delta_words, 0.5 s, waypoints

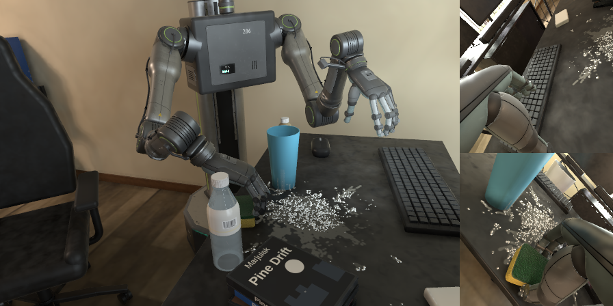R -4 449 669, 7 99 -7, 100 -7 -3, 54, tips 18 19 148, 25 91 149, 5 91 149, -15 87 145, -33 88 130. L 370 339 898, 0 100 0, -40 0 92, 114, tips 18 13 147, 25 -124 148, 5 -124 149, -15 -125 145, -33 -123 122. Camera 471, -3 41 91, 100 8 0

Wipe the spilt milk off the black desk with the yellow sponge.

R left 5 down 1 away 24 cw 4 close 14t500504499i500499500m500499500r500498500l500501500 L right 0 tipaway 0
